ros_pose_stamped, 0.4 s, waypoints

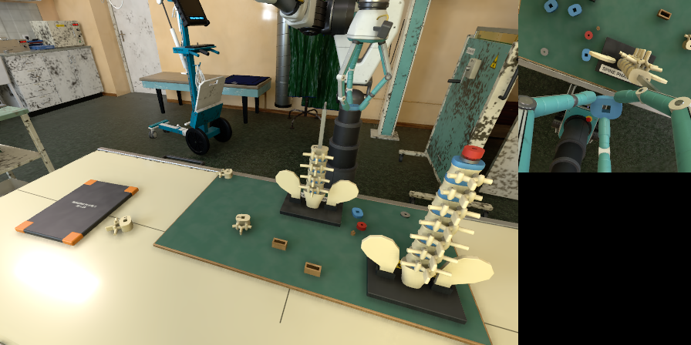R 525 4 1066, -1 -1 -100, -15 -99 1, 29, tips 0 -19 198, 17 11 199, -21 12 200. Base. Camera 1201 1 1253, -80 -30 -52, -34 94 -1
pose: {position: {x: 0.5246, y: 0.0044, z: 1.0662}, orientation: {x: 0.997, y: -0.078, z: -0.007, w: 0.007}}
gripper: {position: 0.0294}
thumb: {thumb_x: 0.0000, thumb_y: -0.0191, thumb_z: 0.1985}
index: {index_x: 0.0170, index_y: 0.0107, index_z: 0.1987}
middle: {middle_x: -0.0211, middle_y: 0.0117, middle_z: 0.1995}
base: {forward: 0.0000, left: 0.0000, turn_left: 0.000}

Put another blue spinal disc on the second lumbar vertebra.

pose: {position: {x: 0.5485, y: -0.0621, z: 1.1028}, orientation: {x: 0.976, y: -0.218, z: -0.010, w: 0.013}}
gripper: {position: 0.0141}
thumb: {thumb_x: -0.0005, thumb_y: -0.0132, thumb_z: 0.1969}
index: {index_x: 0.0049, index_y: 0.0083, index_z: 0.1955}
middle: {middle_x: -0.0053, middle_y: 0.0044, middle_z: 0.1945}
base: {forward: 0.0001, left: 0.0001, turn_left: 0.000}
